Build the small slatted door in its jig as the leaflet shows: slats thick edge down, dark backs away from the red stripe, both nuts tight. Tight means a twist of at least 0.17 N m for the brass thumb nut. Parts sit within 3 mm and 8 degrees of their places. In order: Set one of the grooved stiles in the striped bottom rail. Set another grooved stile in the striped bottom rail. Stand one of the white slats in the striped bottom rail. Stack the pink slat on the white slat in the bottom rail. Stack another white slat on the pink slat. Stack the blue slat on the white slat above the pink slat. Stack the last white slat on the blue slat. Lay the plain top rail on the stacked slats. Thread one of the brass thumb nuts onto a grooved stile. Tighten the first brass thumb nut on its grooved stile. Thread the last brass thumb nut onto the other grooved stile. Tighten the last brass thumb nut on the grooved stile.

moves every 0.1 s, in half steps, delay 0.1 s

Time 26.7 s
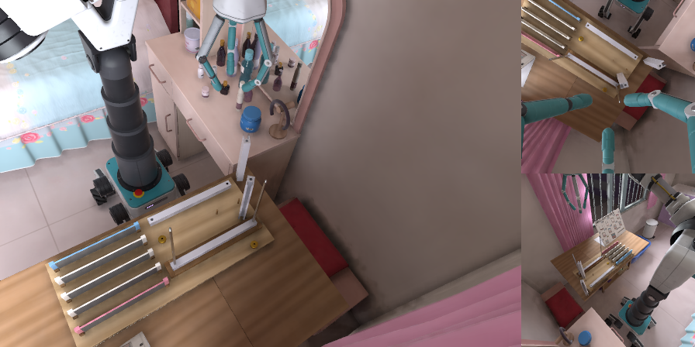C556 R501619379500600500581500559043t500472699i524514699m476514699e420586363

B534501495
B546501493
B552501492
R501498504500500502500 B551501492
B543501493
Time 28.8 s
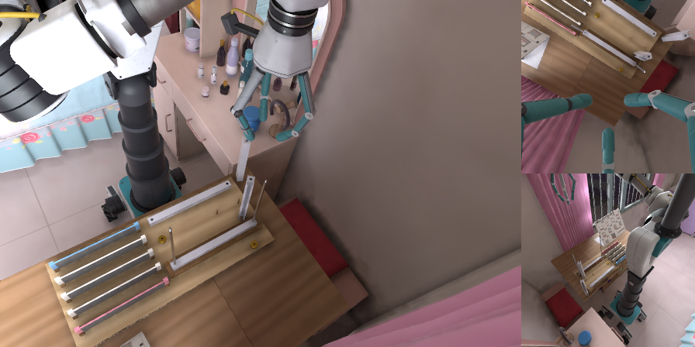C556 R517618351501600497581500558043t500472699i524514699m476514699e435586338

R507482523483484489500e499510496
R506478527481482488500e499508496
R506474529478480484500e499510496
R505470534476478482500e499510496
R506466538473476479500e499514494
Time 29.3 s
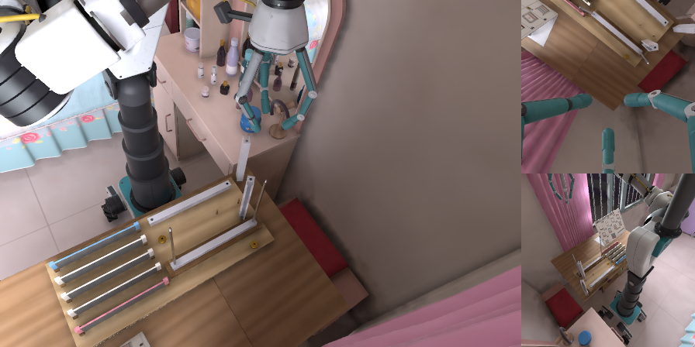C556 R519615354511598486575501567043t500472699i524514699m476514699e435587337

R504460542472476475500e499512494
R504454548470474471500e496514493
R500450551469472468500e496514493
R501446555466470464500e494516491
R506450558467468458500e489522486
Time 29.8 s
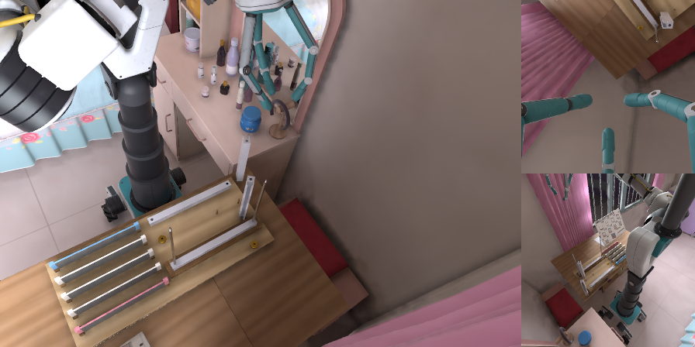C556 R521606361532590470562504579043t500472699i524514699m476514699e435589336

R520468559468464453500e480530480
R542498555474460454500e468538472
R560536543485458464500e459544468
R571566528492460473500e450546465
R575586515500462482500e446546466
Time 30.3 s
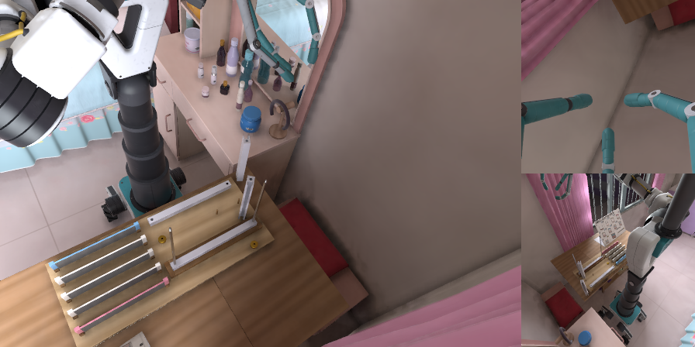C556 R529601371565568467541505591043t500472699i524514699m476514699e432595332

R573596510505464483500e445548468
R571594506509466482500e443546471
R568584504512468479500e443550471
R568566504515468474500e446548474
R566542503518468468500e451548479
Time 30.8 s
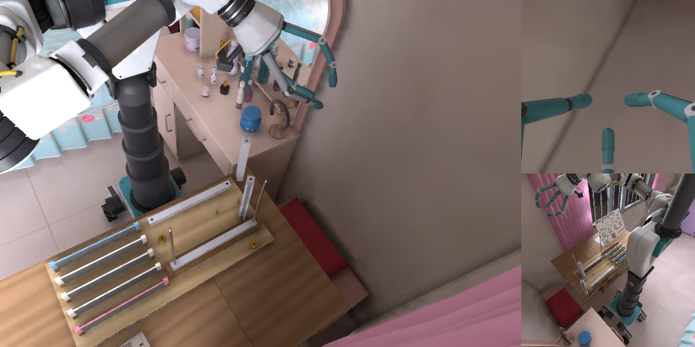C556 R545619374580559487518499598043t500472699i524514699m476514699e422603327

R564520503519468463500e453548481
R558496505518468458500e460554484
R550480504517466454500e465554489
R540470506515464454500e467554488
R524470509511462455500e469554490
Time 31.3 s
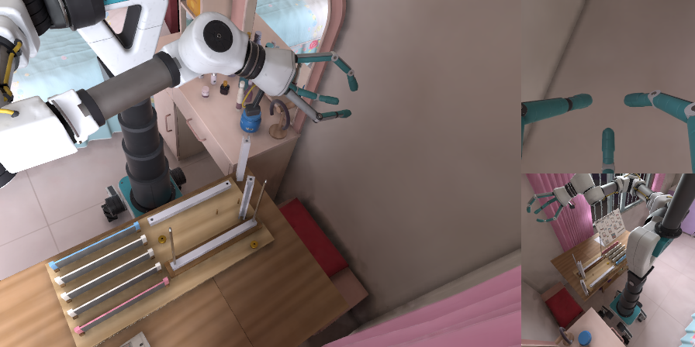C556 R558621377592536512493485599043t500472699i524514699m476514699e414612323

R509476514508460458500
R492490520504458460500e470552494
R475508526501454465500
R457528531498450470500e469542496
R442548534495448476500e469550498
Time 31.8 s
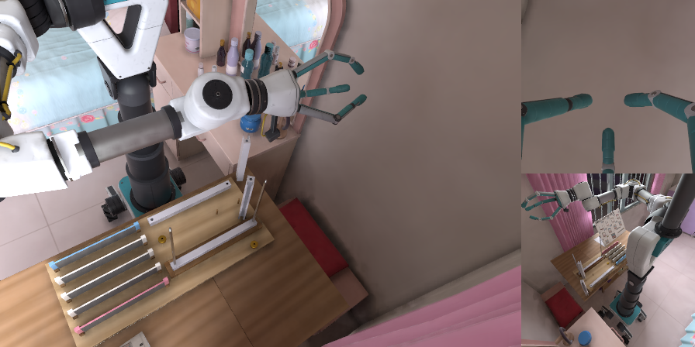C556 R560615381591508540461486591043t500472699i524514699m476514699e409622322

R428568537492446483500e473546499
R414586540490444490500e476542501
R402606542487440497500e476536501
R391618545485438505500e482530502
R381628549482434514500e496524503
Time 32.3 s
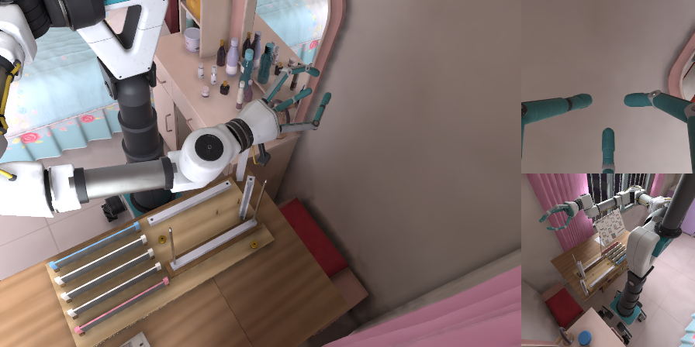C556 R543629390571500571429497571043t500472699i524514699m476514699e403631322

R379636557475432528500e513502502
R387638568462430544500e549468502
R418620568448438555500e583426506
R457592560438454557500e609398513
R491564545433472550500e608380521
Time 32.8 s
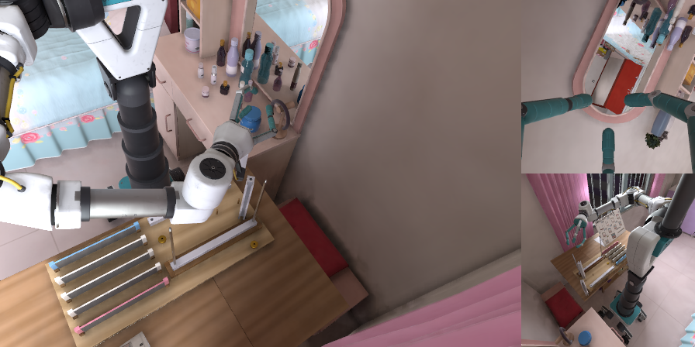C556 R517658403529527592406489533043t500472699i524514699m476514699e408630322

R510546531433486542500e600376531
R518536517433496534500e594378540
R520530506437502529500e581386545
R519524494437506523500
R520520486440508518500
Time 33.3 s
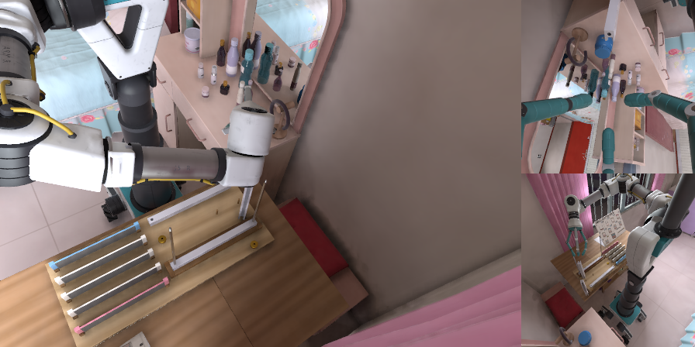C556 R516672407504570571408474531043t500472699i524514699m476514699e429606329

R520518478442510516500
R519514472446512513500e548412557
R520508467449514508500e542422557
R519504465452514506500e535432554
R518500466456512503500
